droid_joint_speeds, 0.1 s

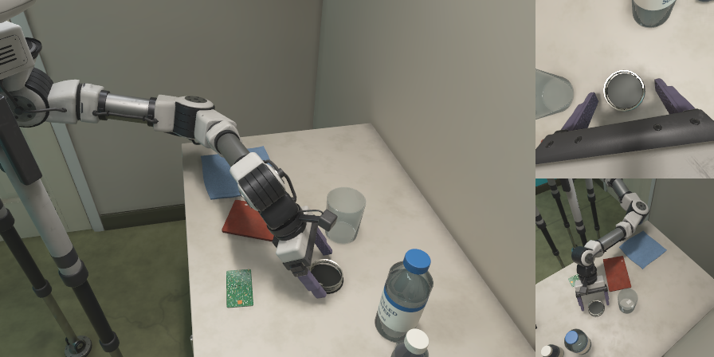R joints 44 76 77 83 132 82 -54, 343 -692 29, 19 -49 -85, -93 -36 0, 94. Torso joints 610. Camera -132 -886 678, 64 43 -64, 56 -83 0

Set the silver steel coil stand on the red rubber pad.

[0.02, -0.02, 0.02, -0.07, 0.02, -0.06, 0.02, 0.15, 0.000]
